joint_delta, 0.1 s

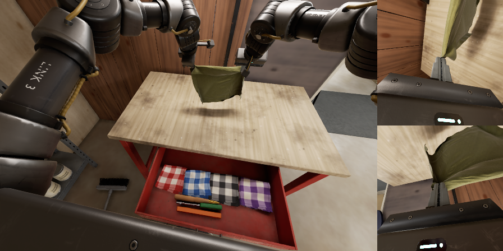R joints 111 4 -122 57 -54 4 -31, 785 -121 1114, 59 0 -81, 0 100 0, 2. L joints 111 5 -121 59 -55 3 59, 782 123 1116, 59 0 -81, -81 0 -59, 1. Torso joints 766. Base. Camera 126 14 1457, 63 12 -77, 18 -98 0

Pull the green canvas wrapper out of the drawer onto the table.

R500500500500500500500498 L500500500501500499500499 B500500500
